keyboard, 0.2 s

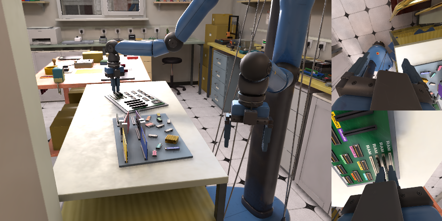R -275 413 1376, 0 100 0, -86 0 -51, 13. L 228 363 661, -1 100 -2, -98 0 22, 94. Base. Camera 477, 0 37 93, 100 0 0

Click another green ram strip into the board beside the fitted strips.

R> d8 r8 s34 z2
